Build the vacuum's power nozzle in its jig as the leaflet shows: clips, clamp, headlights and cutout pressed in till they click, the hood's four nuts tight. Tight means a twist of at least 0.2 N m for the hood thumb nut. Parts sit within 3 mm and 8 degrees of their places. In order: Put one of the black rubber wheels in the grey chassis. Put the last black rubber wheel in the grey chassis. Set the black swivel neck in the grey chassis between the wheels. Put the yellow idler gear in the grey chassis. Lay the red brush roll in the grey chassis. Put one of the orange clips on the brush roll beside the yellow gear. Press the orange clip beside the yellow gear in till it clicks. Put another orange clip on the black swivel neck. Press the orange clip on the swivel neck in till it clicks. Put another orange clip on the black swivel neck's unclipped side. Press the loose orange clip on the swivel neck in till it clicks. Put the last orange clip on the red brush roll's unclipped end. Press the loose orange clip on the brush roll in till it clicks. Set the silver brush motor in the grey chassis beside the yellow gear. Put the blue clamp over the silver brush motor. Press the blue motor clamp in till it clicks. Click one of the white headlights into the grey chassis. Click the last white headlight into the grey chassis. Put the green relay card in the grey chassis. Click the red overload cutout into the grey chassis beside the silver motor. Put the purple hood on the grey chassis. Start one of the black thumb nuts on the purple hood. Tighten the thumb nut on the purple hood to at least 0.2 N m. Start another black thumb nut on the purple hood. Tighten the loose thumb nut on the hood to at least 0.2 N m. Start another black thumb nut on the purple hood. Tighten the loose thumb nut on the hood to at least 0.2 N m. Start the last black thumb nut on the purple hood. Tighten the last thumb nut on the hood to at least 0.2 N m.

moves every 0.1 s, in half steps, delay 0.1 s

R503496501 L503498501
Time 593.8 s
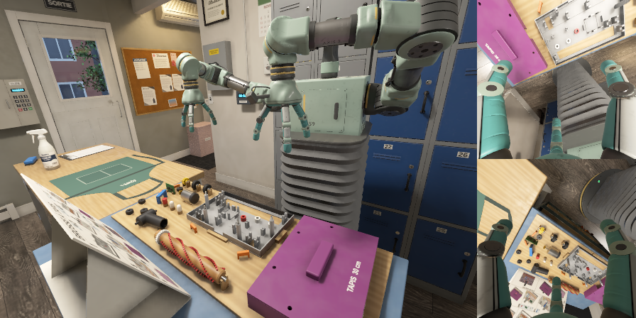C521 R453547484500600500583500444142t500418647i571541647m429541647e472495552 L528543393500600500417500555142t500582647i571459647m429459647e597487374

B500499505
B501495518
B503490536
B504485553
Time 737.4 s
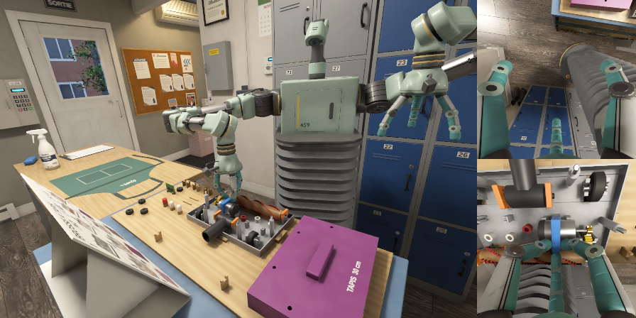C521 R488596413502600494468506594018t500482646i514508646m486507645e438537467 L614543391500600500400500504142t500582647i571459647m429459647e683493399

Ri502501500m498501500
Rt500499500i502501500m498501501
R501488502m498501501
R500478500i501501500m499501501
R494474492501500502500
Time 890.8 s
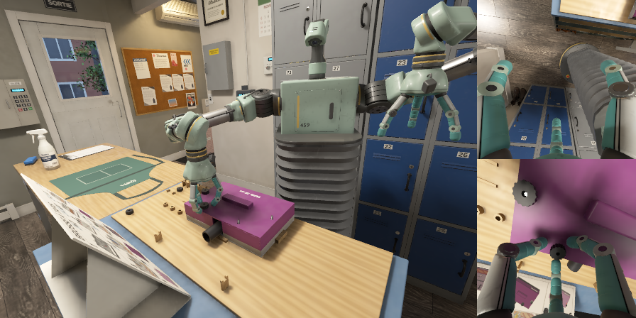C521 R468592398500600501567500425041t500475646i523514646m472516647e440545462 L614543390500600500400500504142t500582647i571459647m429459647e683493399

R502498499498468501500m504496499
R502498495498430501500
R502496495500396500500
R502496495500382500500
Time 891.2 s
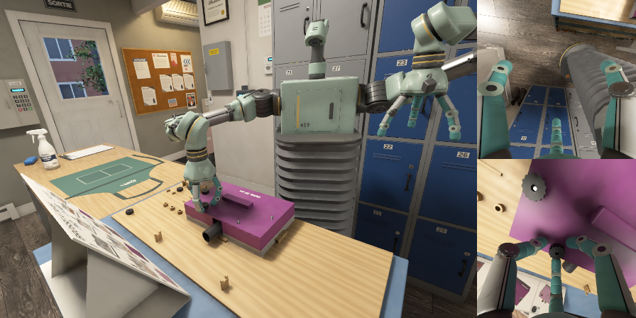C521 R468592398500600500582500442037t500474647i523513646m476513647e440544462 L614543391500600500400500504142t500582647i571459647m429459647e683493399

R502496499500378500500
R501498502500378500500
R501496502500408500500
R501496502500448500500
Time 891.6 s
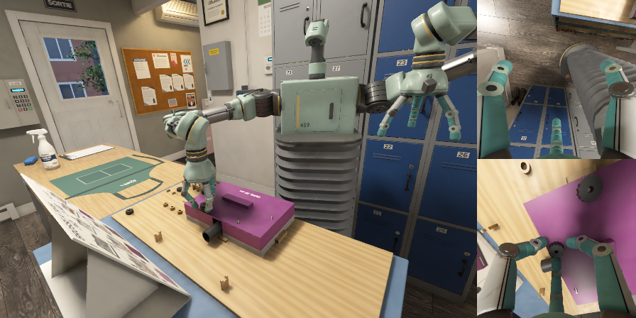C521 R468592397500600501600500509036t500474647i523513646m477513646e440540461 L614543391500600500400500504142t500582647i571459647m429459647e683493399

hold
hold
hold
Rt500505500i496498500m504498500
R503496501
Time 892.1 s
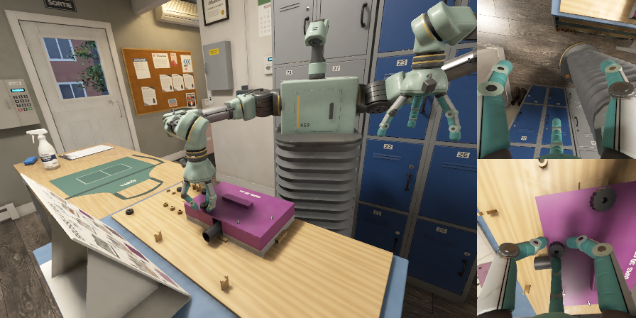C521 R468592397500600500597500523036t500474647i523513646m477513646e439539461 L614543391500600500400500504142t500582647i571459647m429459647e683493399

Rt500505500i496498500m504498500
Rt500505500i496497500m504498500
Rt500505500i496497500m504498500
R501496502500502500500t500505500i496497500m504498500
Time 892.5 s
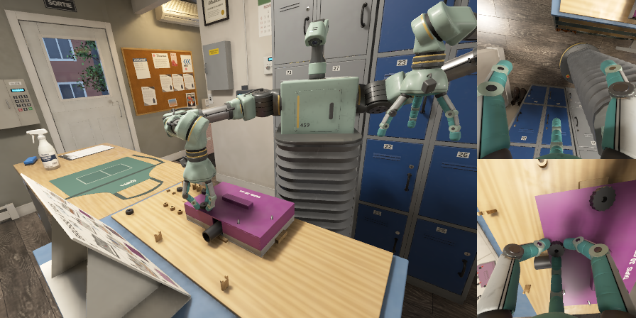C521 R468592397500600500597500523025t500481647i518510647m482510647e439539461 L614543391500600500400500504142t500582647i571459647m429459647e683493399

R501496502499514498500t500500499i498499500m504498500
R504498503499530498500t500505498i496498498m504498498
R504498503498542501500t500511494i487493493m512493493
R502498504498548501500t500517492i480489489m518489489
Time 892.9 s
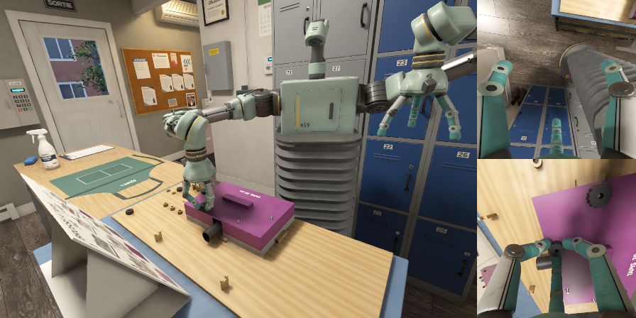C521 R468592397501600500599499513022t500481647i517509647m484510647e439539461 L614543391500600500400500504142t500582647i571459647m429459647e683493399

R501496502500548500500t500514494i484492492m514491492
R502496504500548500500t500515493i482492490m514489491
R504496503500548500500t500516492i479492489m515486490
R504496503500546500500t500518491i476492486m516483488
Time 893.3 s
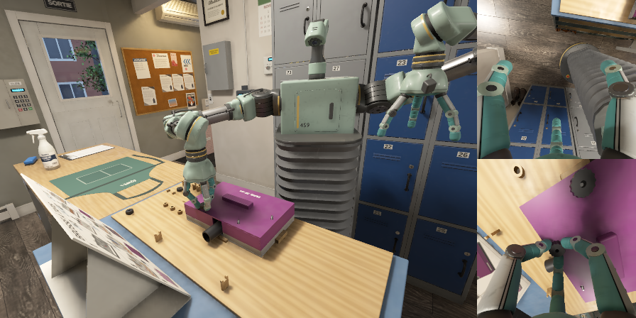C521 R468592397500600500599500486020t500483646i518506646m487512646e440541461 L614543390500600500400500504142t500582647i571459647m429459647e683493399

R504496503500532500500i475494487m515482488
R503496501500518500500i477496488m515481488
Ri476498488m514479488
hold
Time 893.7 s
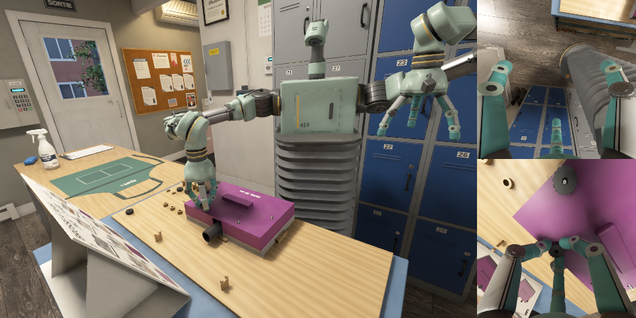C521 R468592397500600500595500469019t500483646i517504645m487513646e440542461 L614543391500600500400500504142t500582647i571459647m429459647e683493399

Ri476499488m513478488
R503496501500502500500
R503496501500514500500i475500488m513476487
R503496501500528500500
R501496502500538500500i475501488m512475487
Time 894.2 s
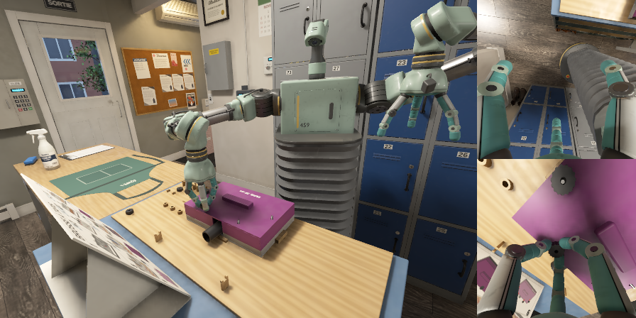C521 R468592397500600500594500465019t500483646i516504645m487513646e440542461 L614543391500600500400500504142t500582647i571459647m429459647e683493399

R501496502500540500500
R500496500500528500500t501518491i475502488m512474487
Rt501518491i474503488
hold
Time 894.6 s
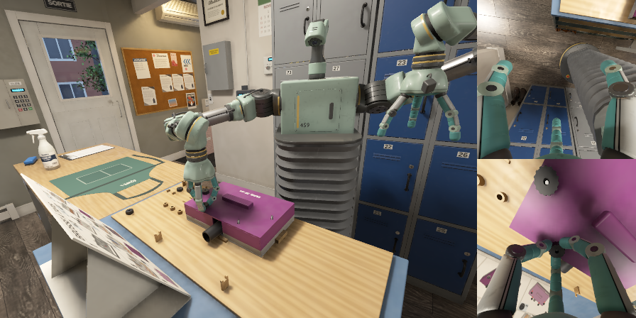C521 R468592397500600500585500448019t500484646i517504646m483507646e440543461 L614543391500600500400500504142t500582647i571459647m429459647e683493399

Rt501517492i472503488m517481487
Rt501515492i472502487m519491489
R504496498500500500500t501512493i475498487m513506497
Rt500512493i478494487m514509496
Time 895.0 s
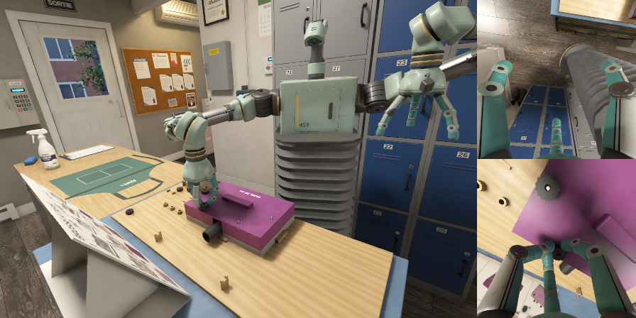C521 R467592399500600501585500447012t500489645i513509646m489490639e440543462 L613543391500600500400500504142t500582647i571459647m429459647e683493399

R504498494i478496488m515507495
hold
Rt500509495i481495490m511505497
Rt500504498i492498497m504501499
Rt500499500i501500500m499500500
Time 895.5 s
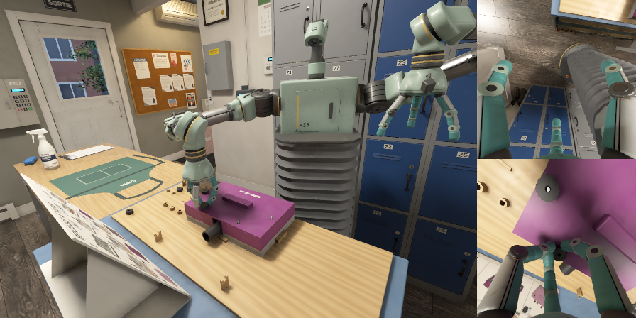C521 R467592399500600501584500446012t500489644i513509645m489490639e440543462 L613543391500600500400500504142t500582647i571459647m429459647e683493399

Rt500498500i501501500m498501500
Rt500497500i502502500m497503501
Rt500498500i502504500m497504501
Rt500491500i505506500m490510504
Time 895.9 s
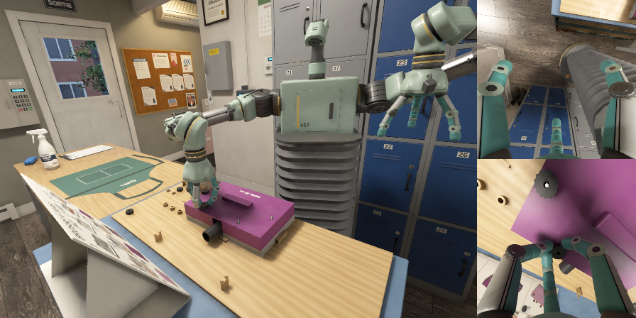C521 R467593398500600501585500447019t500485645i518508646m487490638e440543461 L614543390500600500400500503142t500582647i571459647m429459647e683493399

Rt500489501i506506500m488518507
Rt500490501i505504500m489525508
Rt500496501i502501500m494517505
Ri500499500m500508502
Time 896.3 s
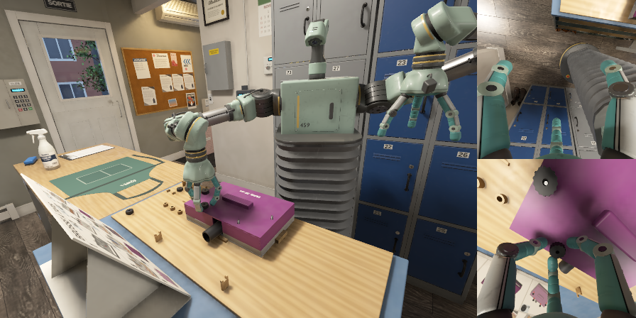C521 R468592397500600501585500447037t500474646i523514646m476509645e440543461 L614543390500600500400500504142t500582647i571459647m429459647e683493399

hold
R501498502500496500500
R503496501498464501500m502499500
R504494498498420501500
R506494499498382501500
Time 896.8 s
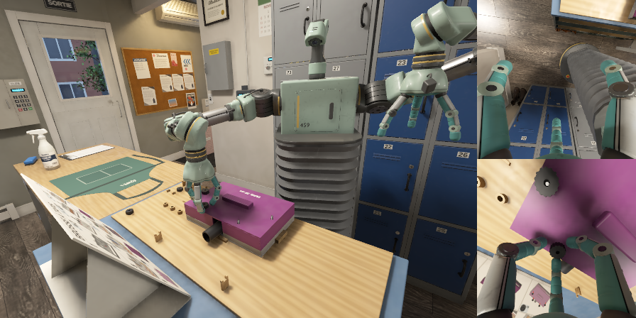C521 R467593398500600501587500450037t500474646i523513646m476513647e440543461 L614543391500600500400500504142t500582647i571459647m429459647e683493399

R504496500500368500500m504501499
R503496501500398500500m501500500
R501496502500440500500
hold
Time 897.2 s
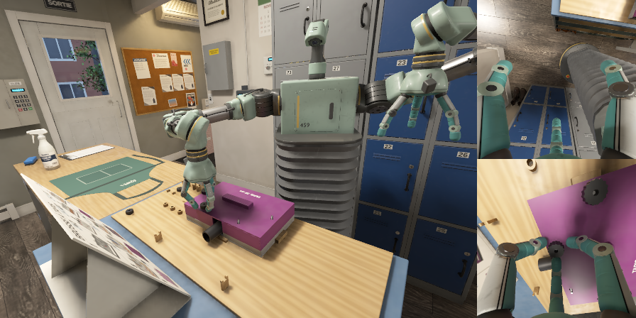C521 R468592397500600500599500516036t500474646i523513646m478513646e439539461 L614543391500600500400500504142t500582647i571459647m429459647e683493399

hold
hold
R503498501t500502500i499499500m502499500
Rt500504500i497498500m505498500
Rt500504500
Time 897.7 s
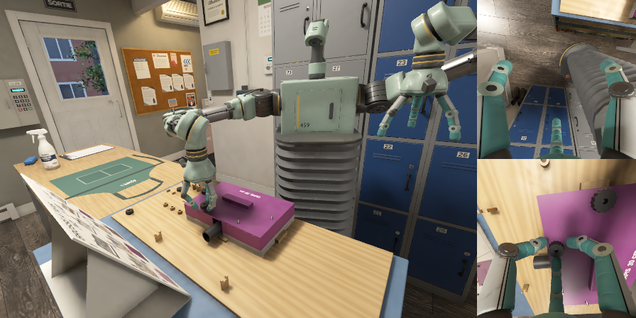C521 R468592397500600500597500525035t500475646i522513646m478512647e439539461 L614543391500600500400500504142t500582647i571459647m429459647e683493399

Rt500504500i496498500m505498500
R503496501t500504500i496498500m504497500
R503496501499504498500t500504500m504497500
R501496502499516498500t500504500i496498500m505497500
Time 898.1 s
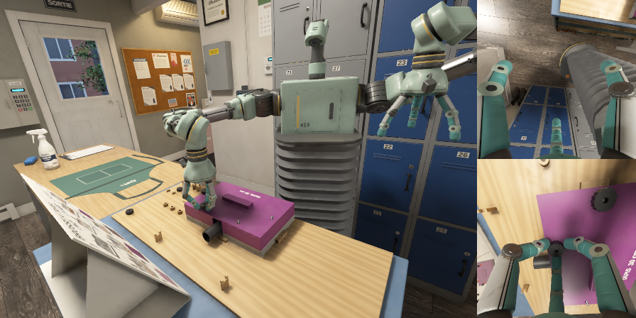C521 R468592397500600500597500525025t500480646i518511646m483510647e439539461 L614543391500600500400500504142t500582647i571459647m429459647e683493399

R501498502500530500500t500499500i496498500m500500499
R501498502500542500500t500502500i499499500m502498499
R503498501500548500500t500508496i492495495m510493494
R501498502500548500500t500515493i485492491m518489490
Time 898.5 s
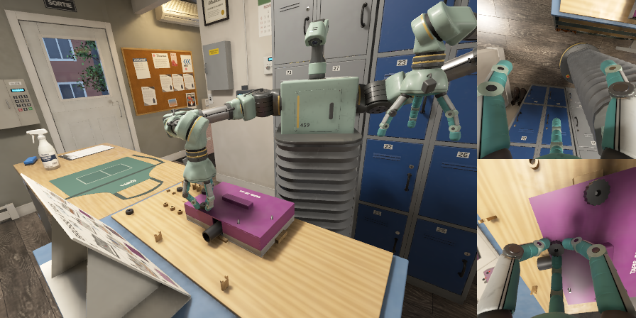C521 R468592397500600500600500509023t500480647i517509647m484510647e440540461 L614543391500600500400500504142t500582647i571459647m429459647e683493399

R501498502500548500500t500513494m516490491
R501496502500548500500i485494493
R502496504500546500500t500513494i482494491m515487490
R502496504500532500500t500515493i479494489m515485489
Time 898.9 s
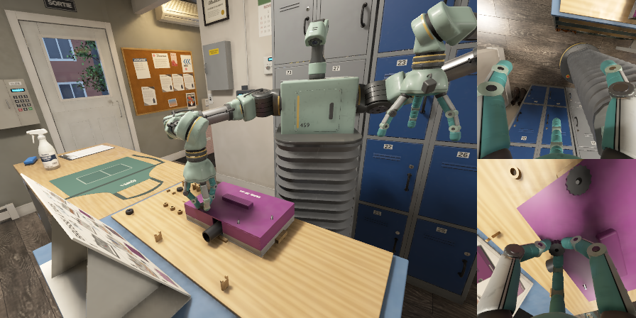C521 R468592397500600500598500481020t500482646i518506646m488511646e440541461 L614543390500600500400500504142t500582647i571459647m429459647e683493399

Rt500517492i476494488m516482488
Ri476495488
Ri475496488m515481488
Rt500516492m514480488
Rt500512494i482494491m513488491
Rt500504499i493499498m504495498
R503494505t500499500i501500500m499500500
R503492505t500498500i502502500m498501500
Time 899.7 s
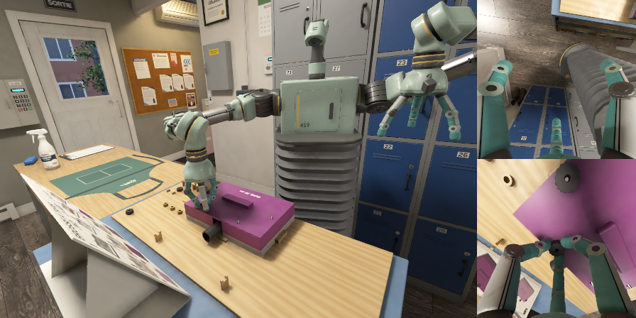C521 R468592397500600500596500471020t500482646i519505646m489512646e440542461 L614543390500600500400500504142t500582647i571459647m429459647e683492399

R502486504t500497500i503502500m497501500
R499460503t500497499i504503500m497501499
R489436505500494500500i501502500m494501499
R449432518500474500500i500502500
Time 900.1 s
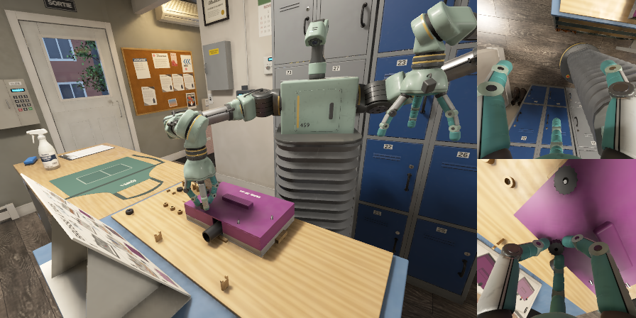C521 R468590397500600500595500470027t500478647i522507646m486514646e440541461 L614543391500600500400500504142t500582647i571459647m429459647e683493399

R403450534500450500500t500499500i499503500m496499500
R363472547500430500500t500499501m497499501
R346488553498422501500i499502501m498498501
R342494555498420501500
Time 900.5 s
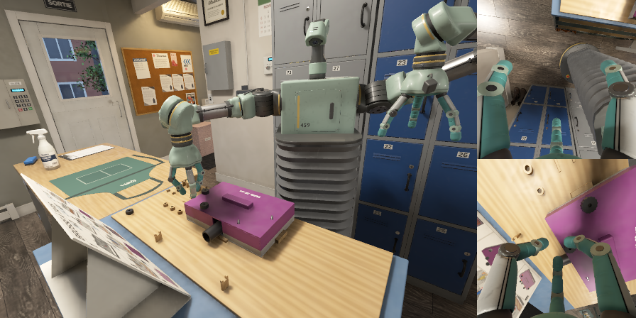C521 R455581401501600500600499492031t500476646i521510646m480513646e437534469 L614543390500600500400500504142t500582647i571459647m429459647e683493399

R342498555499420503500i500501500
R344496554501420502500
R344498554501420502500i500501500
R344504554499420503500
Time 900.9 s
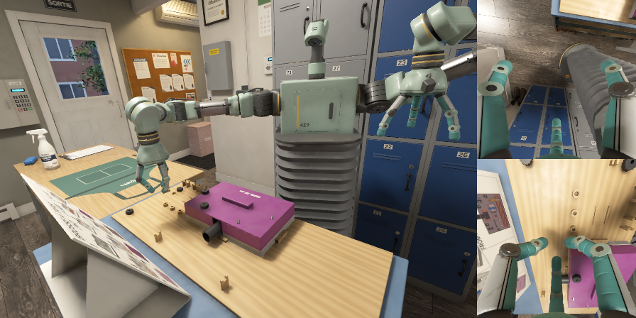C521 R428581410501600500593499538032t500476647i521511646m479512647e435530480 L613543391500600500400500504142t500582647i571459647m429459647e683493399

R349520551499420503500
R367550547499424503500
R394578538499432503500
R435594523499452503500
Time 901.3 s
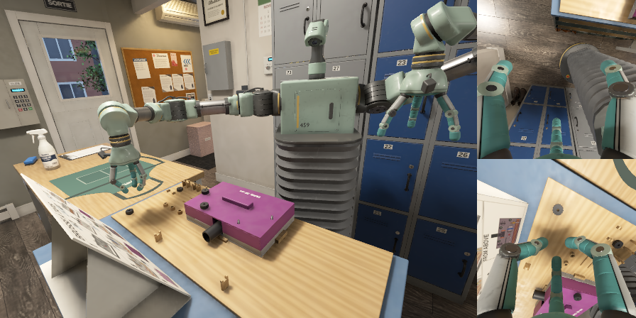C521 R402584418501600500567500575033t500476647i521512647m479512647e434529481 L613543391500600500400500504142t500582647i571459647m429459647e683493399

R469590510
R495560503
hold
R504504500
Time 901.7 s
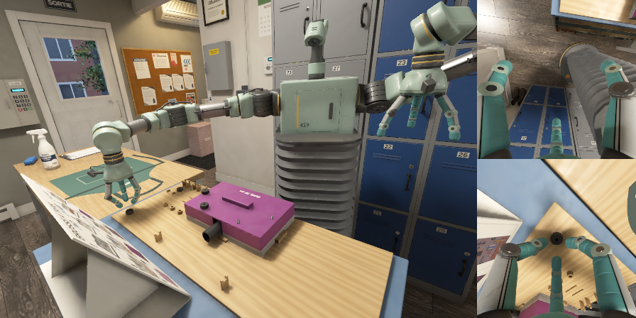C521 R393599421501600500549500587033t500476647i521512647m479512647e435534479 L613543390500600500400500504142t500582647i571459647m429459647e683493399

hold
R503498501
R503500501
R504510503
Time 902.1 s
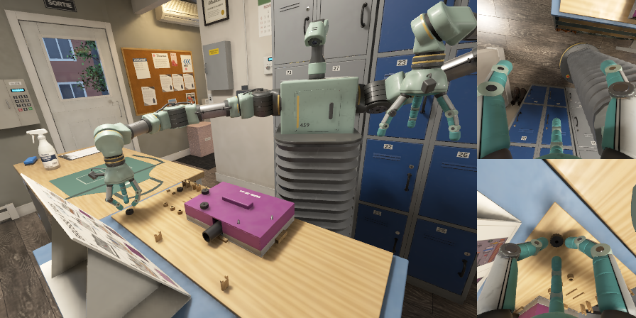C521 R393600421500600499550500587033t500476647i521512647m479512647e435535479 L614543391500600500400500504142t500582647i571459647m429459647e683493399

R506522504
R506532504
R504532503
R504526503
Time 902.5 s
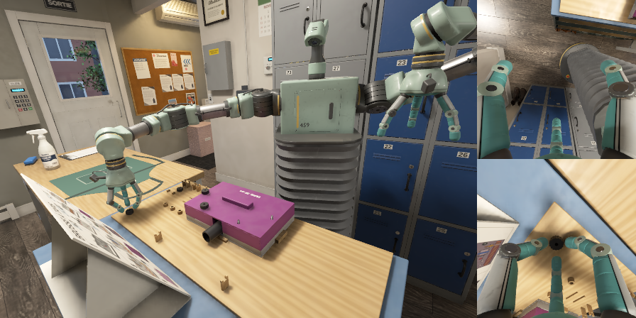C521 R394604422500600500550500587033t500476647i521512647m479512647e435536479 L613543391500600500400500504142t500582647i571459647m429459647e683493399

R503516501
hold
R503500501
hold
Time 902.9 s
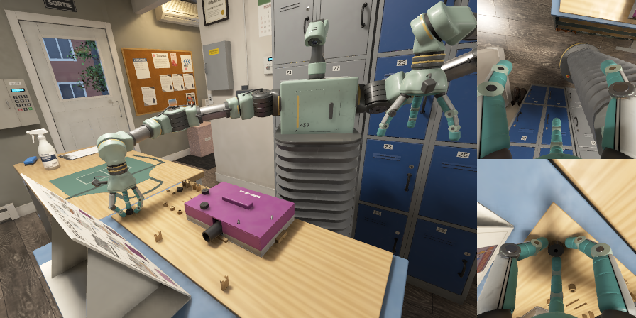C521 R394608422500600500550500587033t500476647i521512647m479512647e435538478 L613543391500600500400500504142t500582647i571459647m429459647e683493399

Rt500505500i496498500m503498500
Ri495497500m504497500
Rt500506500
Rt500506500i495497500m504497500
Rt500506500i495497500m505498500
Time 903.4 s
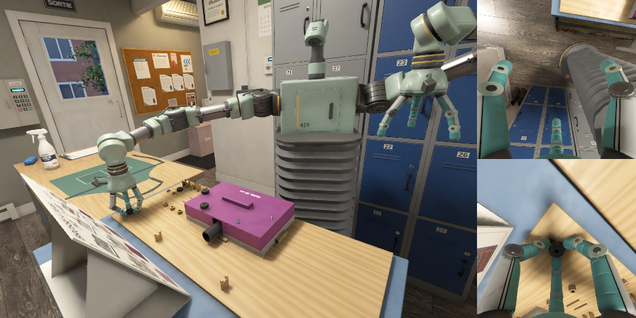C521 R394608422500600499550500587024t500481647i517510647m482510647e435538478 L613543391500600500400500504142t500582647i571459647m429459647e683493399

Rt500503498i496498498m504498498
Rt500507496i490494494m510494495
Rt500512493i484491490m515491491
Rt500513493i483490490m516490491
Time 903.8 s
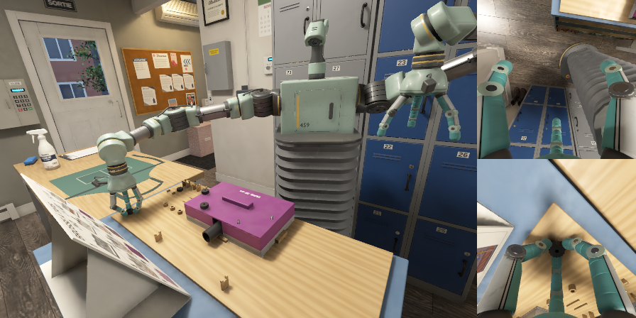C521 R394608422500600500550500587021t500482647i516509647m484510647e435538478 L614543391500600500400500504142t500582647i571459647m429459647e683493399

Ri484491491
Rt500512494
hold
hold
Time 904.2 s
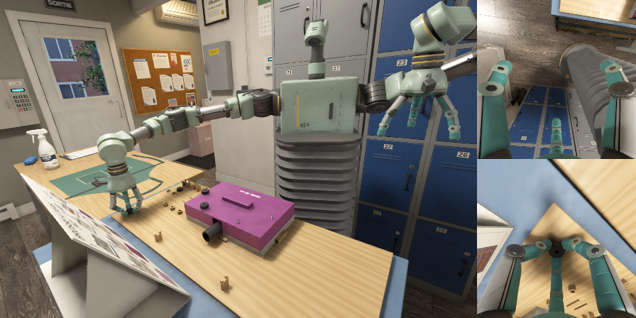C521 R394608422500600500550500587020t500483646i515509646m484509646e435538478 L613543391500600500400500504142t500582647i571459647m429459647e683493399

hold
hold
R504496503
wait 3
R505462502
R509430500500494500500
R526396490500466500500
R550388480500432500500
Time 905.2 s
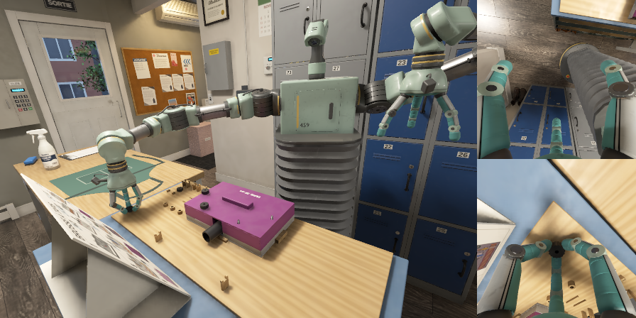C521 R394604422500600499549500587020t500483646i515509646m484509646e435536480 L613543391500600500400500504142t500582647i571459647m429459647e683493399

R583404464502402499500
R609430454502388499500
R627462445502380499500
R634480441500378500500
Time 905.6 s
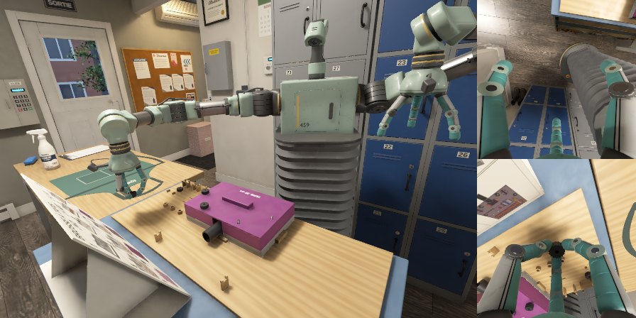C521 R405588417500600500504500600020t500483646i515509646m484509646e434530481 L614543391500600500400500504142t500582647i571459647m429459647e683493399

R638492441500376500500
R638496441500378500500
R637498442502378499500
R636498441502378499500
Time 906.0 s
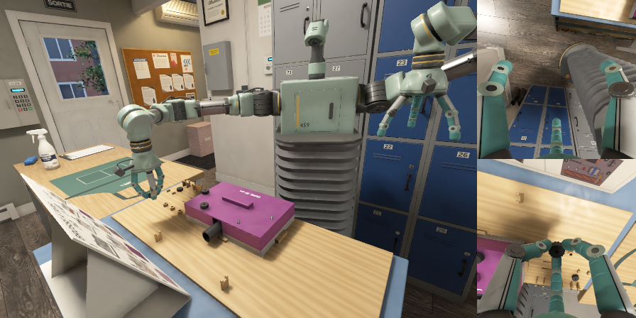C521 R428586406499600500437499578020t500483646i515509646m484509646e435529477 L613543391500600500400500504142t500582647i571459647m429459647e683493399

R636496441502378499500
R637496440501378497500
R638496441501378497500
R637496442499378498500
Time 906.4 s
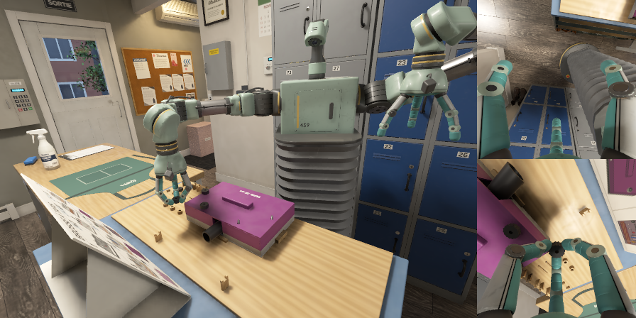C521 R450586396499600501402499518020t500483646i515509646m484509646e438527465 L614543391500600500400500504142t500582647i571459647m429459647e683492399

R637496442500378500500
R637498442500378500500
R634498441500378500500
R627498445500384500500
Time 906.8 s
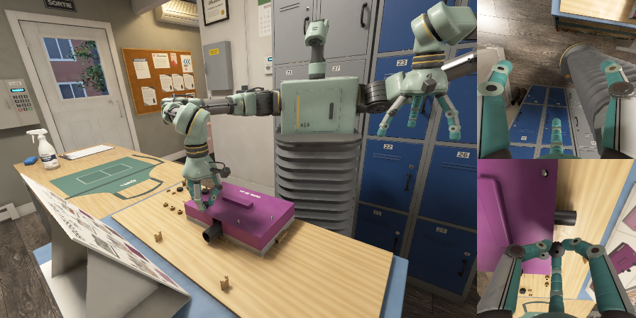C521 R473586386499600501414499449020t500483646i515509646m484509646e444525449 L614543391500600500400500504142t500582647i571459647m429459647e683492399

R607504455500404500500
R582512467500428500500
R547512482499458498500
R522506494499480498500
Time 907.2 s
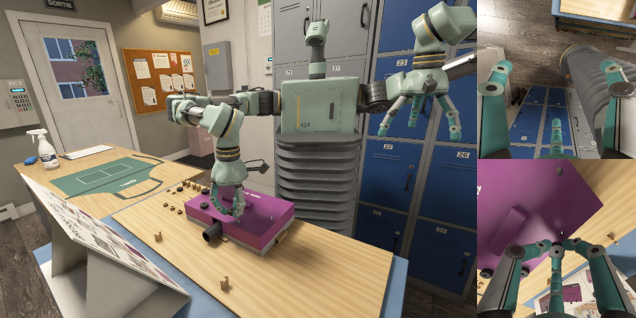C521 R492587377498600500458499409020t500483646i515509646m484509646e453523435 L614543390500600500400500504142t500582647i571459647m429459647e683492399

hold
R499498503
hold
hold
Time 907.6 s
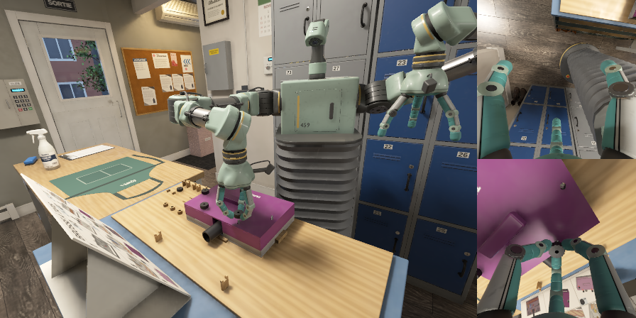C521 R495588376499600500466500406020t500483646i515509646m484509646e455523433 L614543391500600500400500504142t500582647i571459647m429459647e683492399

R498500501
R496504502498500501500
R495508503t500511495m516490490
R497510504
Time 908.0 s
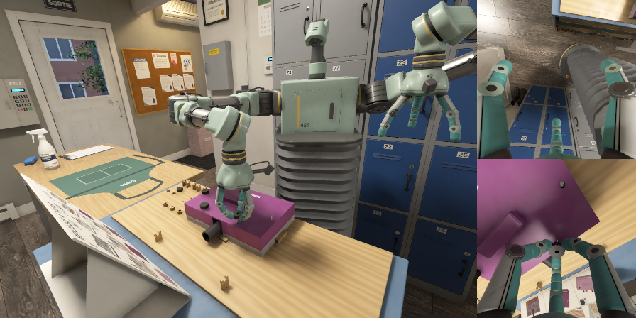C521 R494589376499600500466499406020t500483646i515509646m484509646e455523433 L614543390500600500400500504142t500582647i571459647m429459647e683492399

R499510503
R501508502
R501508502
R501510502
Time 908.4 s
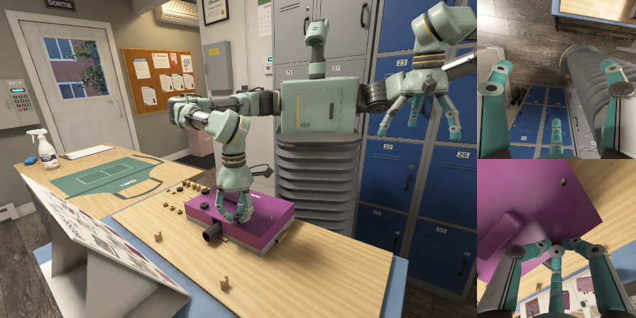C521 R494590376498600499466499406019t500483646i516508646m485509645e454525434 L614543391500600500400500504142t500582647i571459647m429459647e683492399

R501498502
R499496503
hold
hold
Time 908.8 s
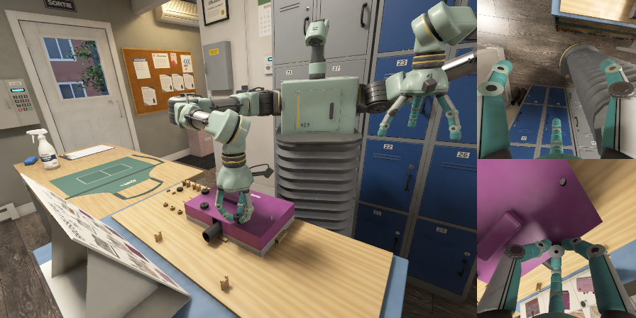C521 R494590376498600499466499406019t500483646i515508646m484509645e454525434 L614543391500600500400500504142t500582647i571459647m429459647e683493399

Ri484493492m515491492
hold
hold
R501500502
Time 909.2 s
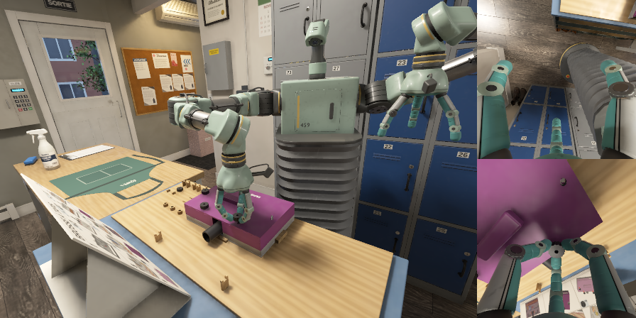C521 R494590376498600499466499406019t500483646i515509646m484509646e454525434 L614543391500600500400500504142t500582647i571459647m429459647e683493399

hold
R501502502
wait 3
R501498502
hold
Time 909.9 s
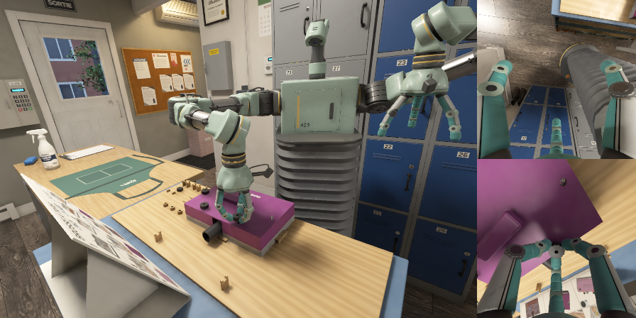C521 R494590376498600499466499406019t500483646i515509646m484509646e454525434 L614543391500600500400500504142t500582647i571459647m429459647e683493399

R500498500
R499496503
R497496504
R498498505
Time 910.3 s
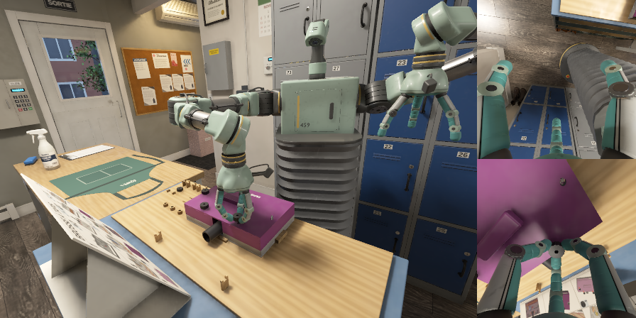C521 R494590376498600499466499406020t500483646i515509646m484509646e454524434 L614543390500600500400500504142t500582647i571459647m429459647e683493399

R499500503
R501502502
R501504502
hold
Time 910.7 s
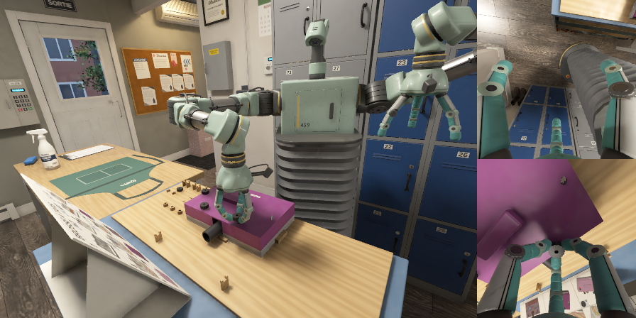C521 R494590376498600499466499406020t500483646i515509646m484509646e454524434 L614543391500600500400500504142t500582647i571459647m429459647e683492399

R501502502
R502500504
R504498505
Ri485491492
R504496503
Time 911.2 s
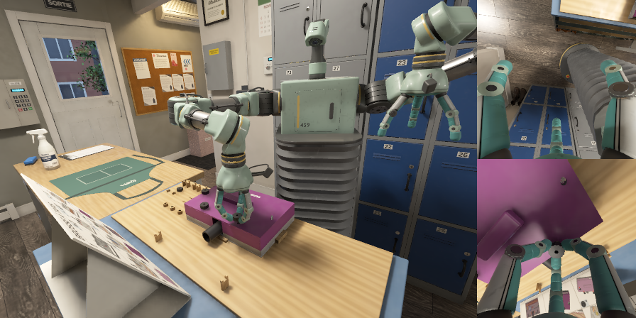C521 R494590376498600499466499406020t500483646i515509646m484509646e454525434 L614543391500600500400500504142t500582647i571459647m429459647e683493399

R503496501
R503496501
R503496501
R502494499
